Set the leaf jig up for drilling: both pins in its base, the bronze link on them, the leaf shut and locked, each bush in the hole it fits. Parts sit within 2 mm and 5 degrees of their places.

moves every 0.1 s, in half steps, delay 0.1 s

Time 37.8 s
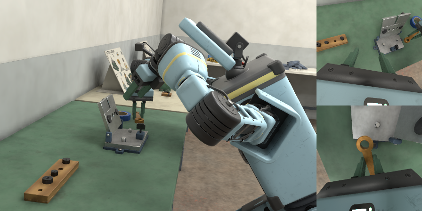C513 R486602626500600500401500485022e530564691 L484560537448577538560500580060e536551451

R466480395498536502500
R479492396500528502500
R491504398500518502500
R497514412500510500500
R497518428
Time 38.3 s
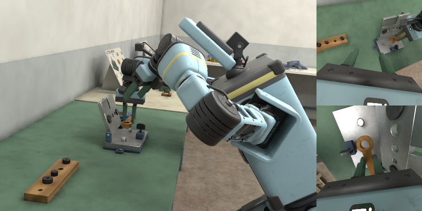C513 R479601599499600500401499511022e519561666 L484560537448577538560500580060e536551451

R496516452
R498510468
R500504484
hold
hold
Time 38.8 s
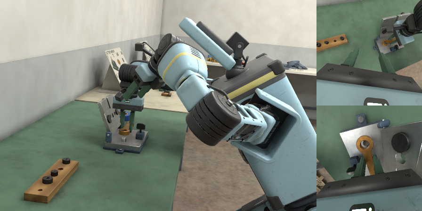C513 R479604589499600500401499512022e517562655 L484560537448577538560500580060e536551451

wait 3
R500502502
R500506502500500502500
R500508502502500502500
R500508502
R502510502
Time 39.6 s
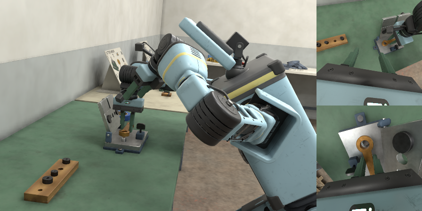C513 R479606589499600500401499512022e517563656 L484560537448577538560500580060e536551451

R502510502
R500508500
R498508500
R500510500
R500510502
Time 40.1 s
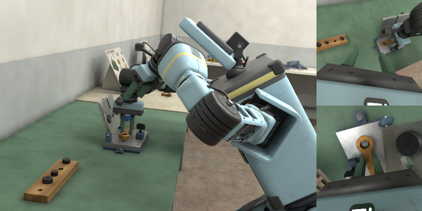C513 R479609589499600500401499512022e517564656 L484560537448577538560500580060e536551451

R500510502
R498500502
R500494502
hold
hold
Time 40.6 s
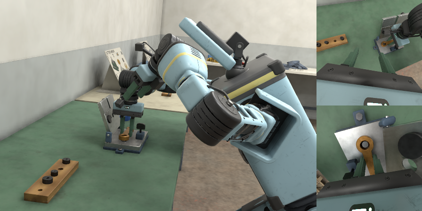C513 R479610589499600501401499512022e517565656 L484560537448577538560500580060e536551451

hold
hold
R500496498
R500498498500500502510
R500498500500502502508
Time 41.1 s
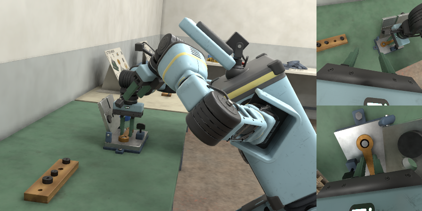C513 R479610589499600501401499512022e517565656 L484560537448577538560500580060e536551451

hold
hold
R500496500
R500480500500502500500
R502464500500508500500
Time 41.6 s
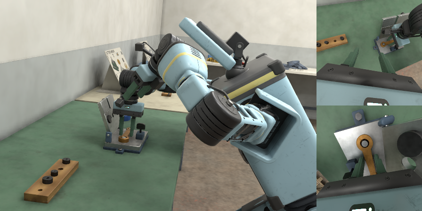C513 R479609589498600501401498513030e517565656 L484560537448577538560500580060e536551451

R502456502498520500500
R500454502496530501500
R500452502496536501500
R500450502496538501517
R501448504496538501500
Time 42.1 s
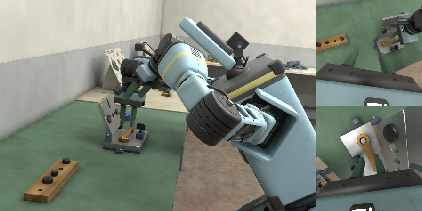C513 R479598590497600499405498533030e517559656 L484560537448577538560500580060e536551451

R499448506498538500500e509458505 Le500500500
R495450509498538500500e510448503
R494450513496538501500
R488454518496538502500
R482458520498538502500
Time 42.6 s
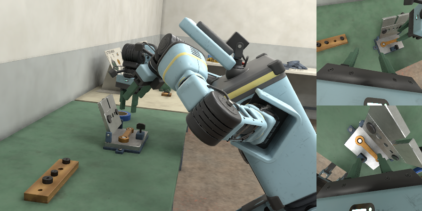C513 R478584592496600497423499564047e519549658 L484560537448577538560500580060e536551451

R475462525498538502500
R469468528496538502500
R466476531498538502500
R464482533498538502500
R462486531499538504500
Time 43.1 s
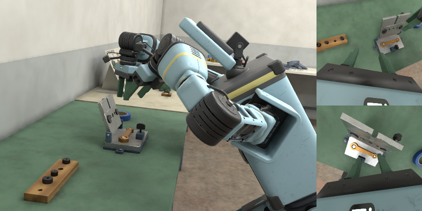C513 R471575599493600496450499587047e521544659 L484560537448577538560500580060e536551451

R460488531499538504500
R458494532499538504500
R458498532501538504500
R460504531501536504500
R461506527501534504500
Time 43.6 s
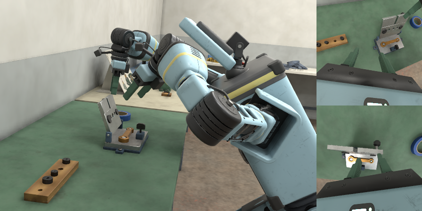C513 R460572607488599499484500599047e521542657 L484560537448577538560500580060e536551451

R467512522500530502500
R476516515500526502500
R485516510500518502500
R493512505500512502500
R498506500
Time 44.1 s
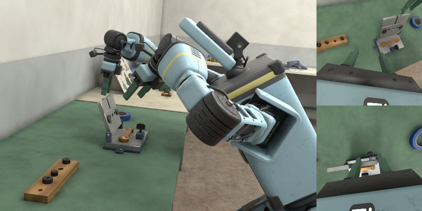C513 R453576613486599502510500599047e520543655 L484560537448577538560500580060e536551451

R500502500
hold
hold
hold
R498514502498500502500
R497528504
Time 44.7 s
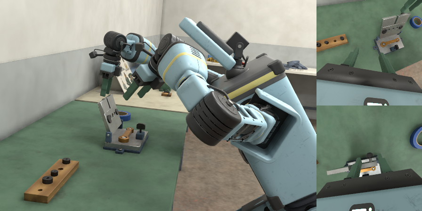C513 R452577613486599502512500599047e520544655 L484560537448577538560500580060e536551451

R497536506
R496534502
R496530501
R498524500
R500514500
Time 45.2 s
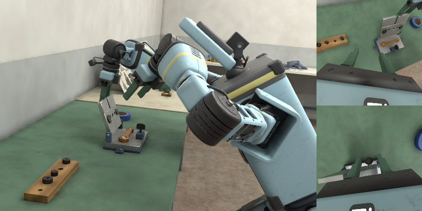C513 R451585614485599502512500599047e519548659 L484560537448577538560500580060e536551451

hold
hold
R500500500498500500474
R500500500
R500500500500500500500
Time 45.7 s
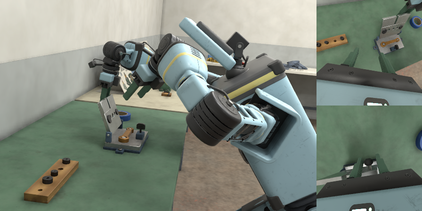C513 R451586614485599501512501599030e519549659 L484560537448577538560500580060e536551451

hold
hold
hold
R520486501501500508500
R542474499502500514500
R564472498503500520500
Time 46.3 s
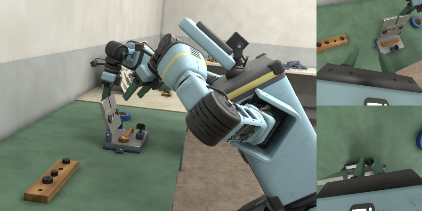C513 R454585613481598501512501599024e520549661 L484560537448577538560500580060e536551451

R576478496505500524507
R582490494505500524506
R582504494503502524500e527486553
R580518494503502524500
R576532494505502524500
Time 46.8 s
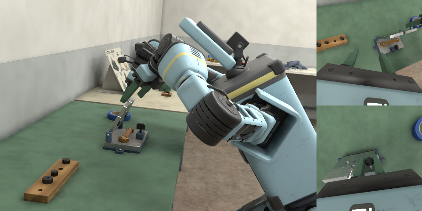C513 R474582610459591504512501599024e527544677 L484560537448577538560500580060e536551451

R568544495505502524500
R558552497503500524500
R542550497503500520500
R530544498502502516500
R518530500501502510500
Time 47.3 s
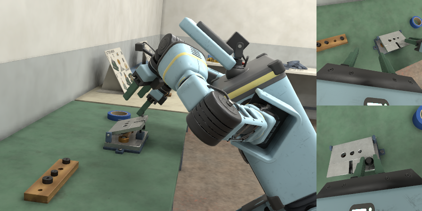C513 R489593609441581506511501599024e528547682 L484560537448577538560500580060e536551451

R510518501501502506500
R504508501501502504500
R502504502
R500502502500500502500
R500502502
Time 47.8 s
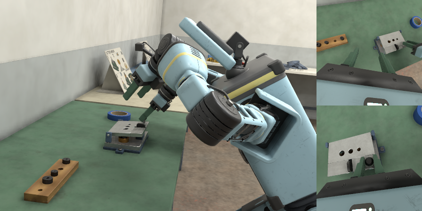C513 R491598608438578507512500599024e527549681 L484560537448577538560500580060e536551451

R500502502500502502500e500496500
Re500496500
R500500502500500502500
R500502502
R500502502500500502500
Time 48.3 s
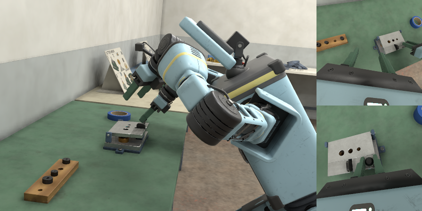C513 R492599608437577507512500599024e527549681 L484560537448577538560500580060e536550451

R500502502
R500502502500502502500
hold
R500500502
R500500502
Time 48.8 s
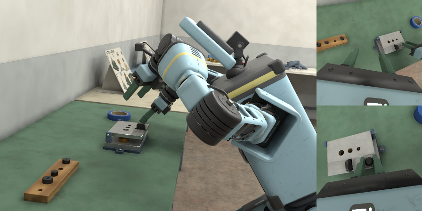C513 R492600608436576508512500599024e527550681 L484560537448577538560500580060e536551451

R500502502500500502500
R500504502
hold
hold
R500500500500500500500
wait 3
R500500500500500500517
hold
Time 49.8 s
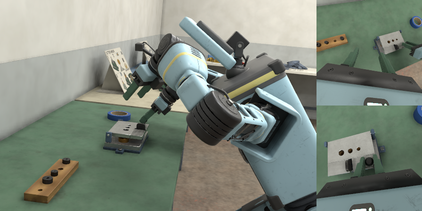C513 R492600608435576508512500599024e527550681 L484560537448577538560500580060e536551451

hold
hold
R500494500 L501504506498498498470
R504480501 L503512522495494495500
R509464505 L503524542492488487500
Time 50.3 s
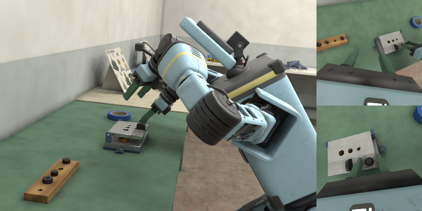C513 R492599608435576508512500599041e527550681 L484560538449577538559500581056e536550451

R521448509 L506536562488484481500
R529434522500500498519 L508542576485480478500
R532428548e545460549 L508544582487478475500e430462596
R529428571 L508546582487476473500
R527436583 L510546581487478473500
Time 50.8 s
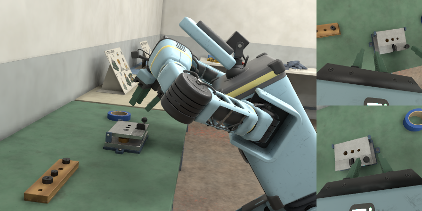C513 R498585614435576508512500599057e533542687 L486570555459588522546499589030e519543470

R524442592 L511546583489478473500
R524446592 L510546581490478473500
R525448584e581500566 L510546579492478473500
R527448571 L510548577494478472500
R525454557 L509546571495480476500
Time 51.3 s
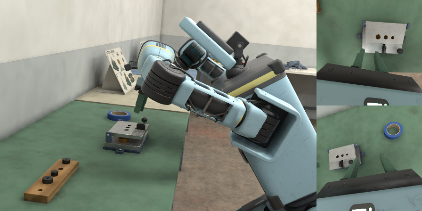C513 R505569637435576508512500599060e553541707 L489582577480598506527500596030e506540498

R519462540 L509542557497484480500
R513472525 L508536543498488484500
R507486509 L503528526498492488500e496508529
L502520512499494492500e498506512
L501508504
